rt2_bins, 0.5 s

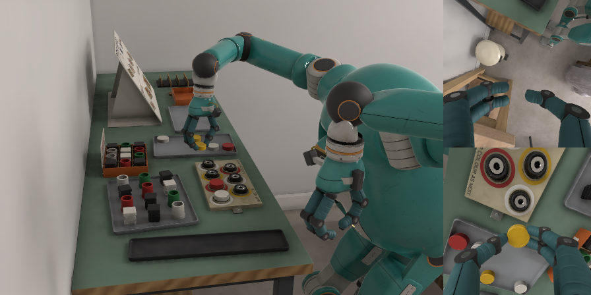R 453 -243 64, 7 3 -100, 88 46 8, 28, tips 0 -23 144, 12 23 146, -12 22 146. L 321 427 169, 0 0 -100, -93 -36 0, 22, tips 0 20 129, 12 -19 131, -12 -19 131. Base. Camera 665 1118 651, -18 -90 -40, -98 19 2

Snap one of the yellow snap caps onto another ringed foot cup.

0 113 208 121 134 116 128 228 128 128 128 128 128 128 128 128 128 128 128 128 128 128 128 209 128 128 128 128 128 128 128 128 128 128 128 128
